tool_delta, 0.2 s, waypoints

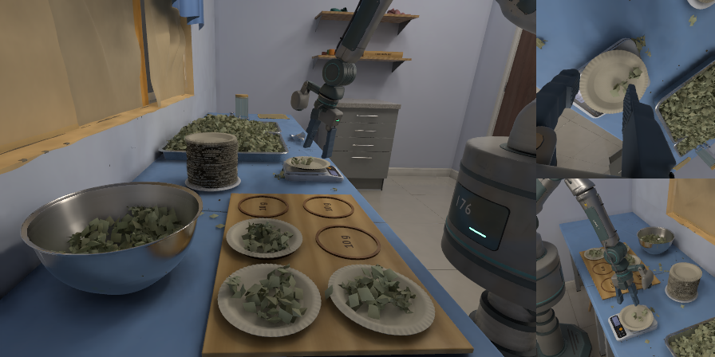R 145 225 989, -25 93 26, -65 -36 67, 67. Base. Camera 342, 1 33 94, 100 -3 0

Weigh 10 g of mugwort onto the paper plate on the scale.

R516456487502501497505 B500500500
